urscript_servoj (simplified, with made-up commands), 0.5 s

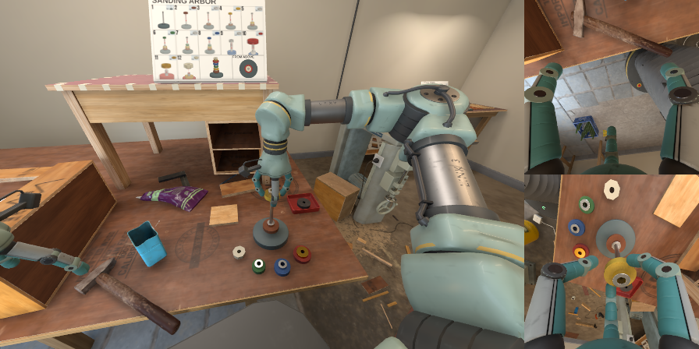R joints 124 45 -113 108 -99 102 -131, 457 -237 961, 0 0 -100, 92 -40 0, 49, tips 0 -30 146, 29 16 147, -30 16 147. L joints 110 56 -85 118 -117 130 -71, 398 269 986, 0 0 -100, 0 -100 0, 142, tips 0 82 147, 71 -41 147, -71 -41 147. Torso joints 245. Base. Head -25 33. Camera 106 -37 1300, 76 -35 -55, -42 -91 0
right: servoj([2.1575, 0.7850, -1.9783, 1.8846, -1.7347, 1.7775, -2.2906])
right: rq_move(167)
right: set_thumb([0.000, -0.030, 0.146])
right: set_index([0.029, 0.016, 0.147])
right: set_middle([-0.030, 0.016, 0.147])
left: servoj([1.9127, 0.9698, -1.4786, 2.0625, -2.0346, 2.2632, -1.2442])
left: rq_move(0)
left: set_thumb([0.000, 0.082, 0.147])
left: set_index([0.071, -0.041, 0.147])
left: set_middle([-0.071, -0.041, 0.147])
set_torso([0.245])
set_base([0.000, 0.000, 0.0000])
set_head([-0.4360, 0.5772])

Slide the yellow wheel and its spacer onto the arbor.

right: servoj([2.1415, 0.7879, -1.9790, 1.8951, -1.7436, 1.7606, -2.2750])
right: rq_move(195)
right: set_thumb([0.000, -0.031, 0.146])
right: set_index([0.014, 0.013, 0.143])
right: set_middle([-0.013, 0.014, 0.142])
set_base([0.000, 0.000, 0.0003])
